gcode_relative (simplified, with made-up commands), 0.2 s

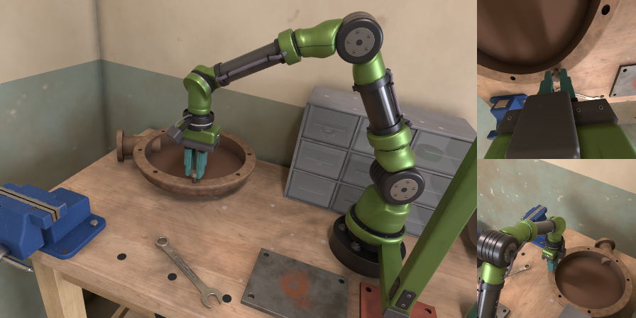R 439 59 122, 0 0 -100, -100 -5 0, 18. Camera 176 658 542, 22 -84 -50, -94 -33 13

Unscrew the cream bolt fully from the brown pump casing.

G91 G1 X0.0 Y-0.1 Z0.4 A0.0 B0.0 C25.6 S0.0
